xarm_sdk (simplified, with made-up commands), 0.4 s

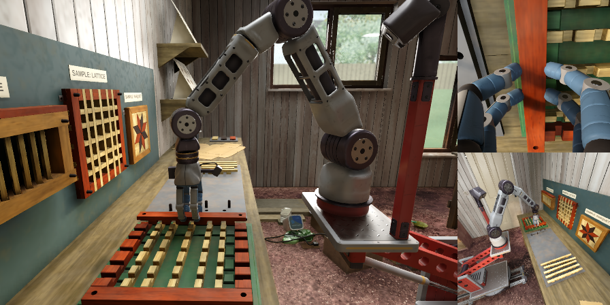R 767 142 917, -3 0 -100, 3 100 0, 25, tips 19 -21 146, 18 20 146, -18 21 146, -18 -21 146. Camera 657 808 1245, 1 -97 -23, -100 -1 0
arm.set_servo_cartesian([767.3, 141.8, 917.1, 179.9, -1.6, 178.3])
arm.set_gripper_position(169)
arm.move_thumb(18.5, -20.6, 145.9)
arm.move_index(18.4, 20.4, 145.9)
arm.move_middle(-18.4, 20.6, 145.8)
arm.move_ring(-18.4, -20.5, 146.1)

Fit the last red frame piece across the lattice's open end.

arm.set_servo_cartesian([767.4, 141.6, 900.8, 179.9, -1.8, 177.9])
arm.set_gripper_position(67)
arm.move_thumb(18.5, -4.8, 140.0)
arm.move_index(18.4, -2.9, 136.5)
arm.move_middle(-18.4, -1.4, 137.5)
arm.move_ring(-18.4, 1.6, 137.6)
